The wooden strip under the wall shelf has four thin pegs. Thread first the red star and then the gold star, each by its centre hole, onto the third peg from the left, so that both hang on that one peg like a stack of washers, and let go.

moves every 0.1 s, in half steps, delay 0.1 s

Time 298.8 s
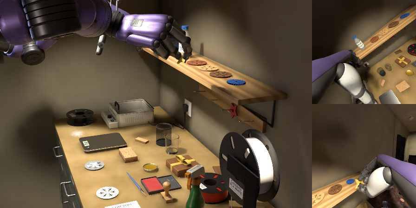C519 R523574600565568534570463439012t526557717i542593719m511599719r482575598l461573589e436524477 L457594711500600500406500465168t526518716i537318718m507317719r478316713l451319680e339599735

R496518500e507540516 L498516498e513524485
R498528498e507550514 L498528498e513534485
R498534500e507558514 L498536498e513540485
R498540500e509564515 L496540498e513546485
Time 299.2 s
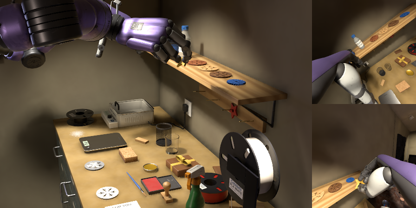C519 R523578600565568534570463439012t526557717i542593719m511599719r482575599l461573589e436529477 L457598711500600500407500464168t526518716i537318718m507317719r478316713l451319680e340604734

R496550498e509568515 L496548498e511550485
R498552498e509568515 L498550498e507552487
R498546500e509564515 L498546498e509546487
R496540500e507558516 L498540498e511540489
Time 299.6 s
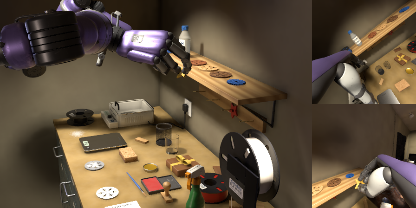C519 R523589600565568534570463439012t526557717i542593719m511599719r482575599l461573589e437541477 L457609711500600500406500465168t526518716i537318718m507317719r478316713l451319680e340615732

R496538500e507556514 L498538498e511540489
R496536498e507556514 L496536500e511538489
R498534498e507552514 L498534500e511536491
R498538500e507554514 L498536498e511540491
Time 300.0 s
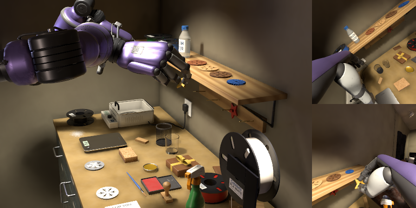C519 R523598600565568534570463439012t526557717i542593719m511599719r482575599l461573589e438551477 L457618711500600500407500464168t526518716i537318718m507317719r478316713l451319680e341625732

R496542500e509560515 L498542498e511544489
R496536500e509556513 L498536498e511540491
R498536500e507554514 L498536498e511538491
R498536500e507556514 L496536498e511538491
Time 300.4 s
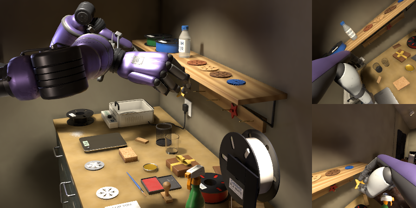C519 R523607600565568534570463439012t526557717i542593719m511599719r482575599l461573589e438560477 L457627711500600500407500465168t526518716i537318718m507317719r478316713l451319680e342635731

R496538498e509556513 L498536498e511540491
R498540498e509556513 L498538500e511540491
R498536500e509556513 L498536498e511540491
R498536500e509556513 L498536498e511540491
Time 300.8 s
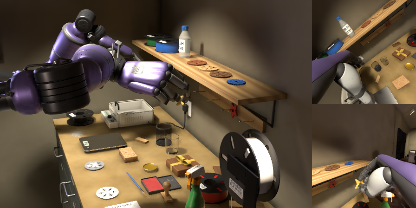C519 R523616600565568534570463439012t526557717i542593719m511599719r482575599l461573589e439570477 L457636711500600500407500464168t526518716i537318718m507317719r478316713l451319680e343644731

R498534498e509552513 L498534498e513538491
R498538498e509556511 L496538498e511542491
R498536500e509556511 L496536498e511542491
R498536500e509556513 L498536500e512542493
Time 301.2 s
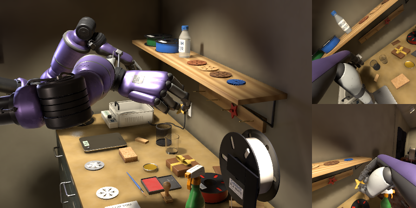C519 R523625600565568534570463439012t526557717i542593719m511599719r482575599l461573589e440579477 L457644711500600500407500465168t526518716i537318718m507317719r478316713l451319680e344654730

R496536498e509556511 L498536500e514542493
R496542498e511562511 L498540498e513546491
R498538500e511562511 L498540498e513546491
R498532500e509556511 L498532500e515540491
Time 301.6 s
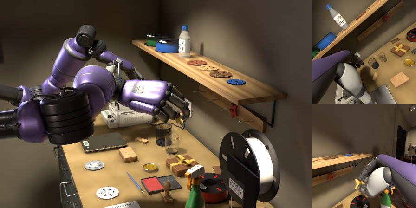C519 R523634600565568534570463439012t526557717i542593719m511599719r482575599l461573589e442590476 L457653711500600500407500464168t526518716i537318718m507317719r478316713l451319680e345664730

R496520500e509548509 L498522500e517532491
R496510498e507536512 L496510498e515520489
R496502498e505524512 Le509508489
L498496498
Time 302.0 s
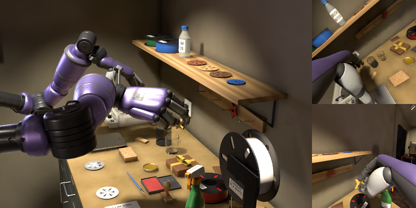C519 R523639600565568534570463439012t526557717i542593719m511599719r482575599l461573589e443598476 L457659711500600500407500464168t526518716i537318718m507317719r478316713l451319680e347672729

hold
L498502498
hold
hold
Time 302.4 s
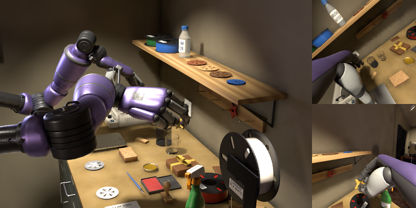C519 R523639600565568534570463439012t526557717i542593719m511599719r482575599l461573589e443598476 L457659711500600500406500465168t526518716i537318718m507317719r478316713l451319680e348672728

R498498502502500498500e503506516
R503500508504502494500e503502520
R509502517507504489500e505498534
R516502527511504483500e504490550
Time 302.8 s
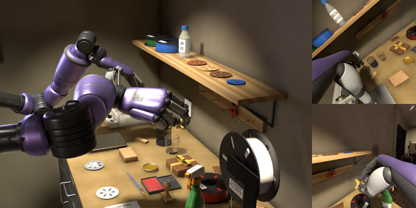C519 R524639601566566535569463438012t526557717i542593719m511599719r482575599l461573589e443597477 L457658711500600500406500465168t526518716i537318718m507317719r478316713l451319680e348672728

R519504537512506479500e503484568
R525506542516508475500t501506499r500500499e503486590
R530504548518510473500t501507498m500496498e502492602
R532506550518510471500i499496498e499500616
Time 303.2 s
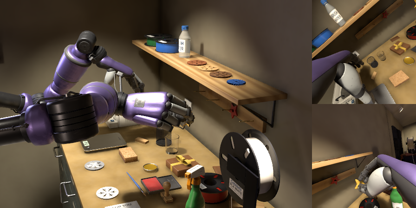C519 R529640609577551538560460431012t526557717i542593719m511599719r482575599l461573589e442592489 L457659711500600500407500464168t526518716i537318718m507317719r478316713l451319680e348672728

R530506548518510473500e493502625
R528506548518510473500e489512623
R525502542514508477500e490528611
R521502537513508481500
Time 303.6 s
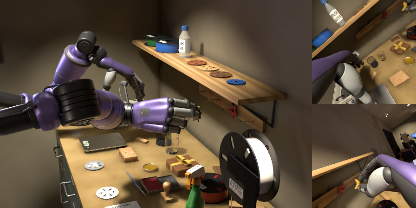C519 R538640620588527538546459421012t526557717i542593719m511599719r483575598l461573589e440590512 L457659711500600500407500464168t526518716i537318718m507317719r478316713l451319680e348672728

R516502529511506485500
R512504523509504487500e495550563
R507500516505502490500e494538553
R503498510504502494500e495532538
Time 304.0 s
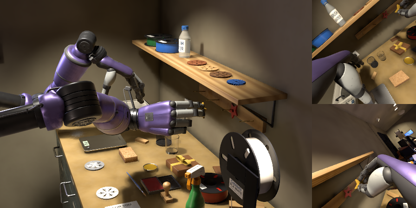C519 R543640627593511536537461416012t526557717i542593719m511599719r483575598l461573589e439597526 L457659711500600500407500464168t526518716i537318718m507317719r478316713l451319680e348672728

R500498504e498528524
Rt500505499i499498500m500498499e499522516
hold
hold
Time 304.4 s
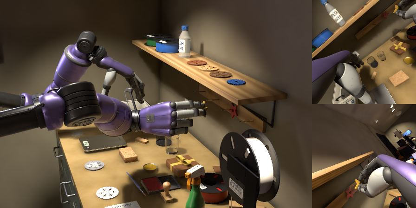C519 R544640628593508535535461415012t526557717i542593719m511599719r483575598l461573589e438598530 L457659711500600500407500465168t526518716i537318718m507317719r478316713l451319680e348672728

hold
hold
R506500504
R517502507
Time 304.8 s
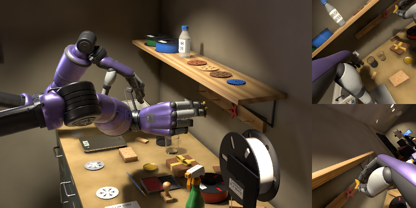C519 R544640628593508535536461415012t526557717i542593719m511599719r483575598l461573589e438598530 L457659711500600500407500465168t526518716i537318718m507317719r478316713l451319680e348672728

R531506514
R542510519t500506499i499497499m500497499
R544508519500498500500
R537506515t501507498i499496498m500496498
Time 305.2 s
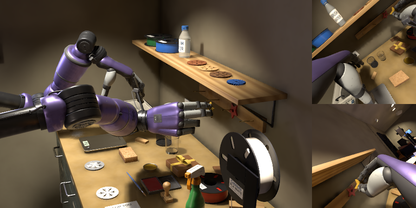C519 R552642632593508535535461415012t526557718i542593720m511599719r483575598l461573589e437602534 L457659711500600500407500464168t526518716i537318718m507317719r478316713l451319680e348672728

R527504512
R519502509
R519498507
R519498507
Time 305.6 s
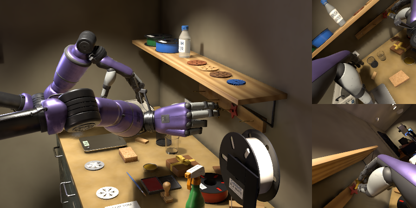C519 R559643635593508535536461415012t526557717i542593719m511599719r483575598l461573589e436606539 L457659711500600500407500464168t526518716i537318718m507317719r478316713l451319680e348672728

R519500507
R517502507
R514500505
R510498501
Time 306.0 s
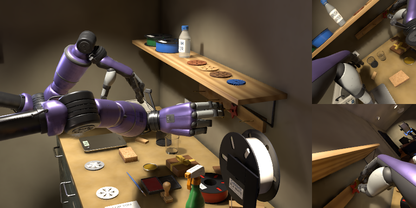C519 R564644637593508535536461415012t526557717i542593719m511599719r483575598l461573589e435609542 L457659711500600500407500464168t526518716i537318718m507317719r478316713l451319680e348672728

R502496502
R498496500
Rt500506498i499497499m500497499
Rt500505499i499498500
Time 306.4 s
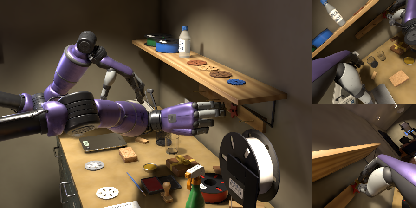C519 R565644638593508536536461415012t526557717i542593719m511599719r483575598l461573589e435610543 L457659711500600500407500465168t526518716i537318718m507317719r478316713l451319680e348672728

hold
R502498502i499498499m500497499
R510498503
R521500506
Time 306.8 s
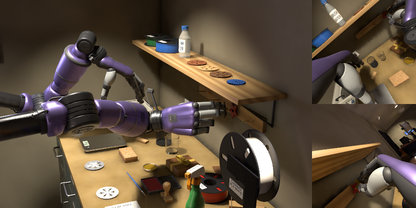C519 R566644638593508536536461415012t526557717i542593719m511599719r483575598l461573589e435610543 L457659711500600500407500465168t526518716i537318718m507317719r478316713l451319680e348672728

R527502508t500506498i499497499
R527502508
R523498506t501508498i499496499m500496499
R514498505
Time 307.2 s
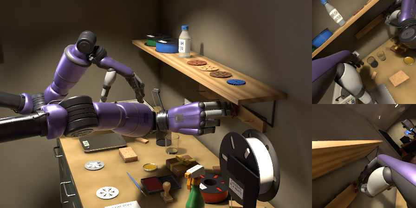C519 R573645641593508536536461415012t526557717i542593719m511599719r483575598l461573589e433615548 L457659711500600500407500464168t526518716i537318718m507317719r478316713l451319680e348672728

R508498501
hold
hold
Rt500506498m500497498
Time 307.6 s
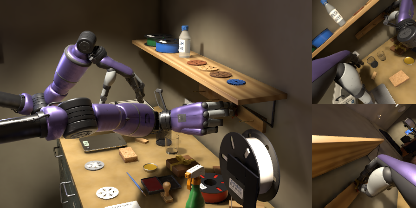C519 R575645642593508536536461415012t527557717i542593720m511599720r483575598l461573589e431618551 L457659711500600500407500465168t526518716i537318718m507317719r478316713l451319680e348672728

Rt500504499i499497499
hold
hold
Rt500504499i499500499m500499499r500500501l501499501
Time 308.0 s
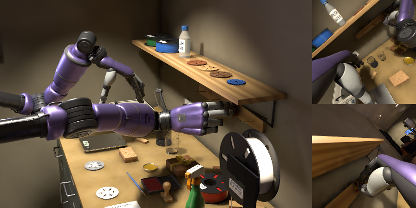C519 R575645642593508536536461415012t526557717i542593719m511599719r483575598l461573589e431618551 L457659711500600500407500465168t526518716i537318718m507317719r478316713l451319680e348672728

Rt500501500i500507500m500505500r500496505l502497504
Rt500497500i500515500m500510500r500498509l501498508
Rt500495501i500512501m500511501r500497513l501497508
Rt500496500i500511500
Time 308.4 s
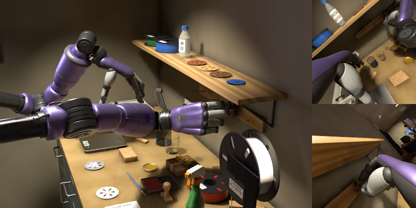C519 R575645642593508536536461415023t526556717i542604719m511606719r483572606l462570596e431618551 L457659711500600500407500465168t526518716i537318718m507317719r478316713l451319680e348672728

Rt500498500r500498506l500500503
Ri500503500r500500503l501500503
Rl501500503
R492496495t500493500i500507500m500507500l501500503
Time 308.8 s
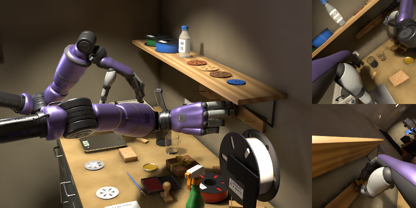C519 R575645642593508536536461415032t526553718i542611719m511611720r483570615l462569601e431618551 L457659711500600500407500465168t526518716i537318718m507317719r478316713l451319680e348672728

R483496493l500500503
R469494488
R455492483l501499501
R442490478
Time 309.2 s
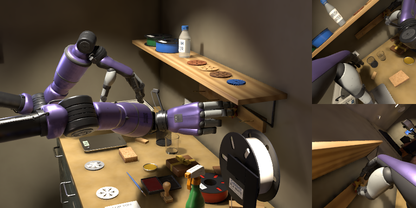C519 R570644640593508536536461415045t526546717i542618719m511618720r483570615l462569604e433615548 L457659711500600500406500465168t526518716i537318718m507317719r478316713l451319680e348672728

R434490477
R430490473t500492500i500508500m500508500
R428488473t500488500i500512500m500512500
R424486474
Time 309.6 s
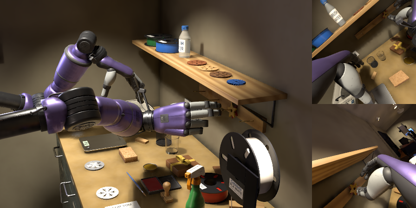C519 R555643634593509536537461415055t526541718i542623719m511623720r483570615l463568604e436605537 L457659711500600500406500465168t526518716i537318718m507317719r478316713l451319680e348672728

R420484472t500495500
R424482472
R434484477
R444486480
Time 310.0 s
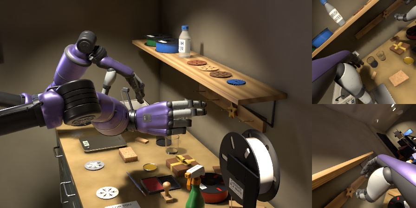C519 R538639628593509536537461416069t526534718i542630719m511630720r483570615l463568604e438596529 L457659711500600500406500465168t526518716i537318718m507317719r478316713l451319680e348672728

R455490485
R467490488
R477492492
R486496495
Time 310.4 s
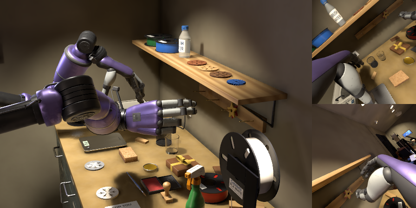C519 R530637624593509536537461416069t526534718i542630719m511630720r483570615l463568604e438592525 L457659711500600500406500465168t526518716i537318718m507317719r478316713l451319680e348672728

hold
R498498498
hold
hold
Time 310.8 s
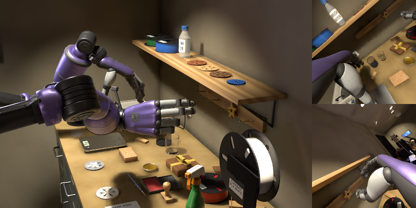C519 R529637624593509536536461415069t526534718i542630719m511630720r483570615l463568604e438592525 L457659711500600500407500465168t526518716i537318718m507317719r478316713l451319680e348672728

hold
hold
hold
hold
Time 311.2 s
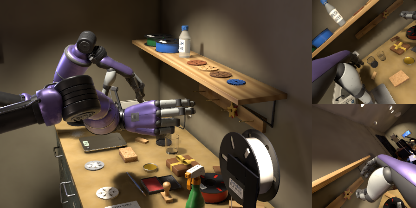C519 R529637624593508536536461415069t526534718i542630719m511630720r483570615l463568604e438592525 L457659711500600500407500465168t526518716i537318718m507317719r478316713l451319680e348672728

hold
hold
hold
hold
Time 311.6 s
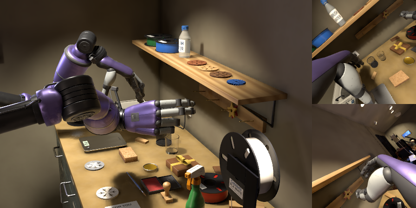C519 R529637624593508536536461415069t526534718i542630719m511630720r483570615l463568604e438592525 L457659711500600500407500465168t526518716i537318718m507317719r478316713l451319680e348672728

done
